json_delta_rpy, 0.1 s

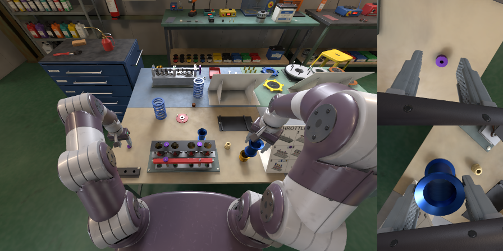R 327 -281 1077, 0 0 -100, 67 74 0, 61. L 451 370 869, -1 0 -100, -12 99 0, 50. Base. Head 0 52. Camera 17 1 1603, 61 0 -79, 0 -100 0

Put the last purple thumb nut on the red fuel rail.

{"right": {"grip": 0.54}, "left": {"position": {"x": 7.1, "y": 5.7, "z": -10.0}, "rotation": {"roll": 0.1, "pitch": 0.0, "yaw": 1.8}}}
